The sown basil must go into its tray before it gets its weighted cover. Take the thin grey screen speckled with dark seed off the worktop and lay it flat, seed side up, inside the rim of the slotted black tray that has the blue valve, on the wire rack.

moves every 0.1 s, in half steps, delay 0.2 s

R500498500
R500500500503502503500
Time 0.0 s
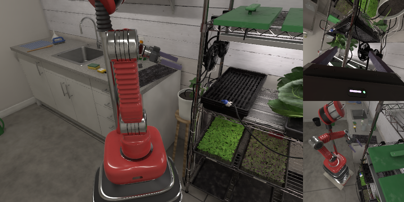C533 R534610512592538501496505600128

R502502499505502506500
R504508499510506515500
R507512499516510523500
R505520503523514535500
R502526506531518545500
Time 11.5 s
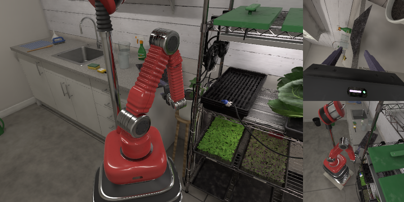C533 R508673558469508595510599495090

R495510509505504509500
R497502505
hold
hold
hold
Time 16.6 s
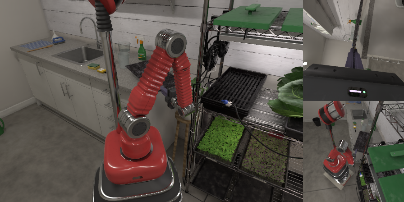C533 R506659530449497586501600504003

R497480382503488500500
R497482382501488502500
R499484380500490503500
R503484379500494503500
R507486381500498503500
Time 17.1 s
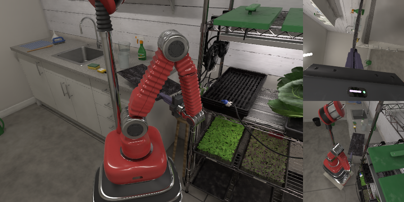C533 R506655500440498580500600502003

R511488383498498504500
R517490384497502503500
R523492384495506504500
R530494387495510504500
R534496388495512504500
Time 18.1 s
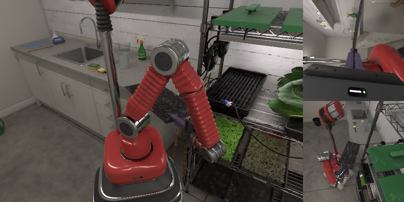C533 R519654442452506588495599491003

R518508385491520505500
R511510383491520505500
R504510384490520503500
R497512384490520503500
R490512385490522503500
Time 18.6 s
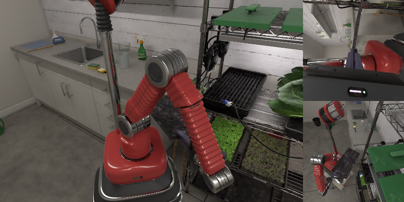C533 R523656413468514594490598482003

R480514385491524502500
R471514390493528501500
R459514397497532500500
R449512408499536496500
R443512423504538492500
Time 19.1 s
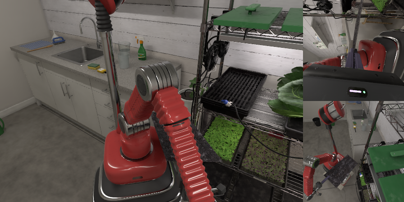C533 R517660385491522597483596476003

R440510438505538491500
R441508452507536489500
R443504464507536487500
R449502474509536485500
R451502480510536487500
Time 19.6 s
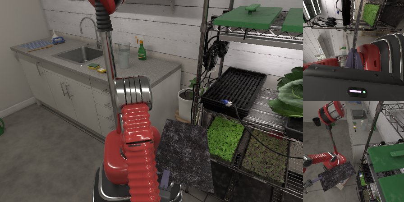C533 R503663370526519595485598485003

R453500486510536487500
R456498489509536485500
R459494497509534485500
R466492502509534485500
R470486511509534482500
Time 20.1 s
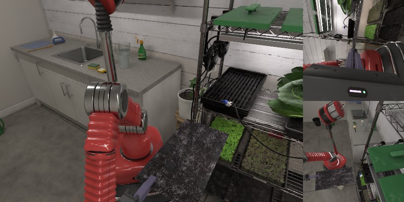C533 R492664366558508581493600495003

R477482519511532481500
R493468539512528480500
R514454556512524480500
R539442568509514482500
R559438571506502488500
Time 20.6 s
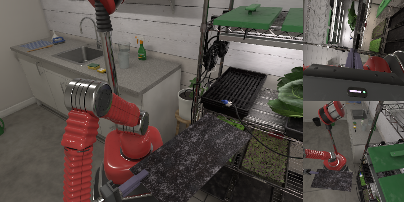C533 R489658373579491561508600504003

R575440571502492493500
R581444569501486494500
R585448568497482497500
R587452566497482500500
R586458569494482502500
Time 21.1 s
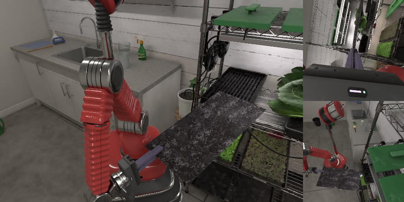C533 R506644391575486565513599506003

R586462569494482502500
R588466571494482502500
R589470572494482502500
R588472575494484502500
R590474574494488502500
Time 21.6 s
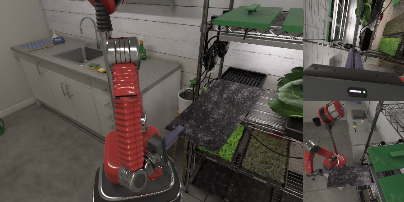C533 R528635409564493577508600502003

R588474575496490501500
R588476575497492500500
R585478578497492500500
R584478579497494500500
R580478584497496500500
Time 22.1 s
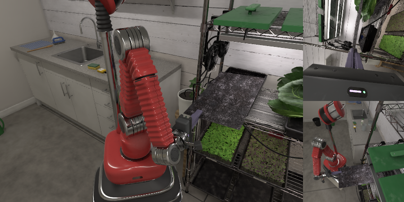C533 R550630429556499583506600497003

R578480588
R575484591500498500500
R571488595
R566494598498498501500
R561500602498500501500
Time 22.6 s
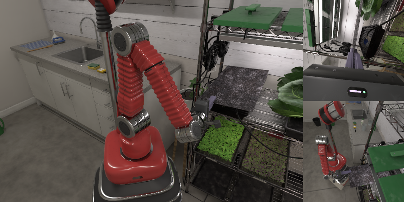C533 R569627451555502584504600495003

R558508605500502503500
R554514606499502506500
R549520606498502507500
R544524606498502507500
R536528596499502506500
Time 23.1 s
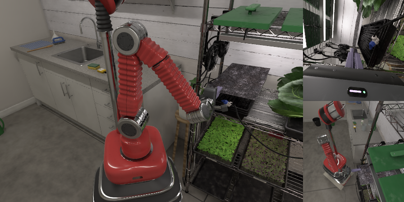C533 R584631477557507582499600492003

R528528583498502504500
R518520560498500504500
R510510541
R506502521
R503498507
